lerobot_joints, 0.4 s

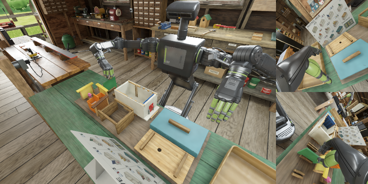R joints 82 72 -71 91 120 -81 -74, 454 -341 141, 18 0 -98, 0 100 0, 18, tips 15 31 125, 24 63 125, 6 63 125, -10 40 66, -21 39 59. L joints 101 76 -70 110 -97 87 -147, 451 364 253, 0 0 -100, -100 1 0, 96, tips 15 12 123, 21 -106 124, 4 -106 125, -13 -107 122, -28 -104 102. Torso joints 347. Base. Camera 917 359 646, -58 -51 -63, -64 77 -4
{"right_j1.pos": 82.3, "right_j2.pos": 72.4, "right_j3.pos": -70.9, "right_j4.pos": 91.0, "right_j5.pos": 120.3, "right_j6.pos": -81.1, "right_j7.pos": -74.4, "right_grip.pos": 19, "right_thumb_x.pos": 15.1, "right_thumb_y.pos": 30.6, "right_thumb_z.pos": 124.6, "right_index_x.pos": 24.0, "right_index_y.pos": 63.5, "right_index_z.pos": 125.3, "right_middle_x.pos": 6.2, "right_middle_y.pos": 63.2, "right_middle_z.pos": 125.3, "right_ring_x.pos": -9.8, "right_ring_y.pos": 40.1, "right_ring_z.pos": 66.0, "right_little_x.pos": -21.1, "right_little_y.pos": 39.4, "right_little_z.pos": 59.2, "left_j1.pos": 101.0, "left_j2.pos": 76.3, "left_j3.pos": -70.2, "left_j4.pos": 110.2, "left_j5.pos": -97.3, "left_j6.pos": 86.7, "left_j7.pos": -147.3, "left_grip.pos": 100, "left_thumb_x.pos": 15.1, "left_thumb_y.pos": 12.0, "left_thumb_z.pos": 123.1, "left_index_x.pos": 21.1, "left_index_y.pos": -105.6, "left_index_z.pos": 124.2, "left_middle_x.pos": 4.0, "left_middle_y.pos": -106.2, "left_middle_z.pos": 125.3, "left_ring_x.pos": -12.6, "left_ring_y.pos": -106.9, "left_ring_z.pos": 121.5, "left_little_x.pos": -28.2, "left_little_y.pos": -104.4, "left_little_z.pos": 102.2, "t1.pos": 347.4, "forward.pos": 0.0, "left.pos": 0.0, "turn_left.pos": 0.0}

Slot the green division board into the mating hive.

{"right_j1.pos": 79.7, "right_j2.pos": 72.9, "right_j3.pos": -71.5, "right_j4.pos": 91.6, "right_j5.pos": 119.8, "right_j6.pos": -78.3, "right_j7.pos": -75.6, "right_grip.pos": 18, "right_thumb_x.pos": 15.3, "right_thumb_y.pos": 30.5, "right_thumb_z.pos": 124.6, "right_index_x.pos": 23.9, "right_index_y.pos": 62.8, "right_index_z.pos": 125.3, "right_middle_x.pos": 6.2, "right_middle_y.pos": 63.3, "right_middle_z.pos": 125.2, "right_ring_x.pos": -9.9, "right_ring_y.pos": 40.0, "right_ring_z.pos": 65.6, "right_little_x.pos": -20.8, "right_little_y.pos": 39.4, "right_little_z.pos": 59.2, "left_j1.pos": 101.0, "left_j2.pos": 76.3, "left_j3.pos": -70.2, "left_j4.pos": 110.2, "left_j5.pos": -97.3, "left_j6.pos": 86.7, "left_j7.pos": -147.3, "left_grip.pos": 100, "left_thumb_x.pos": 15.0, "left_thumb_y.pos": 12.0, "left_thumb_z.pos": 123.1, "left_index_x.pos": 21.1, "left_index_y.pos": -105.6, "left_index_z.pos": 124.2, "left_middle_x.pos": 4.0, "left_middle_y.pos": -106.2, "left_middle_z.pos": 125.3, "left_ring_x.pos": -12.6, "left_ring_y.pos": -106.9, "left_ring_z.pos": 121.5, "left_little_x.pos": -28.2, "left_little_y.pos": -104.4, "left_little_z.pos": 102.2, "t1.pos": 347.4, "forward.pos": 0.0, "left.pos": 0.1, "turn_left.pos": 0.0}
